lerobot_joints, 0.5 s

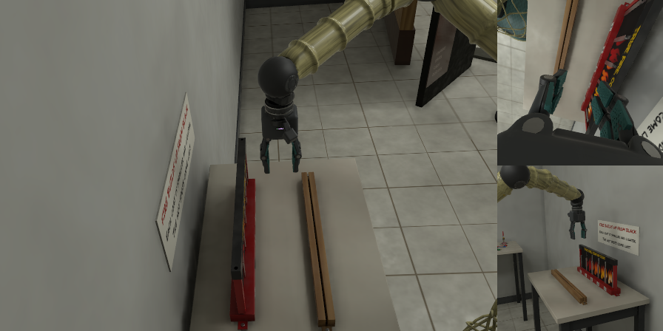R joints 126 23 59 92 -57 -77 -49, 775 -35 299, 0 -1 -100, 97 24 0, 56. Torso joints 626. Base. Camera 578 829 1009, 24 -74 -63, -96 -25 -7
{"j1.pos": 125.9, "j2.pos": 23.4, "j3.pos": 58.5, "j4.pos": 91.6, "j5.pos": -57.4, "j6.pos": -76.6, "j7.pos": -48.9, "grip.pos": 50, "t1.pos": 625.9, "forward.pos": 0.0, "left.pos": 0.0, "turn_left.pos": 0.0}

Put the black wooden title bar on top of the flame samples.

{"done": true}
